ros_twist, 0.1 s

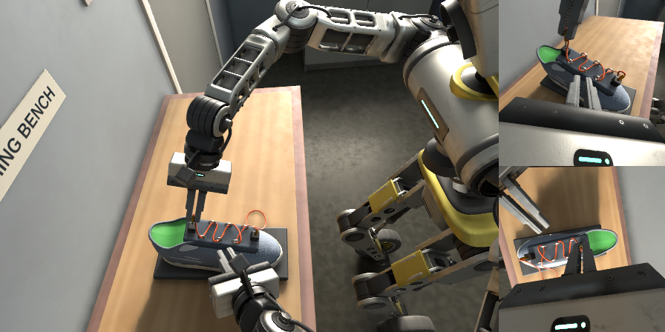R 578 95 203, 34 39 -85, 94 -10 33, 5. L 522 169 155, 40 -81 -44, -91 -29 -30, 9. Base. Camera 412 414 740, 7 -62 -78, -99 5 -13

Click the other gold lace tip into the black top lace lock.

right_twist: {linear: {x: 0.000, y: 0.000, z: 0.000}, angular: {x: 0.00, y: 0.00, z: 0.00}}
right_gripper: {position: 0.000}
left_twist: {linear: {x: 0.000, y: 0.000, z: 0.000}, angular: {x: 0.00, y: 0.00, z: 0.00}}
left_gripper: {position: 0.010}
cmd_vel: {linear: {x: 0.000, y: 0.000}, angular: {z: 0.00}}
